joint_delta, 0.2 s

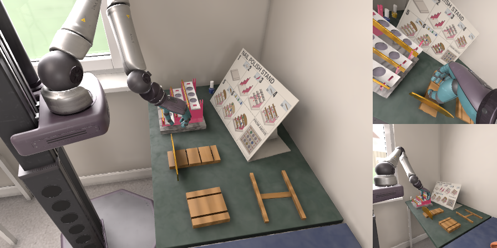R joints -46 58 -49 143 -25 -47 61, 387 -20 897, 1 0 -100, 98 -19 1, 24, tips 15 27 124, 21 65 126, 4 67 125, -12 65 122, -28 67 109. Torso joints 768. Base. Camera 156 -725 1544, 27 70 -67, 93 -38 -3

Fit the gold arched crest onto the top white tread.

R625606502513478330446498t500503499i500499500m500500499r500499500l500500500 B500500500
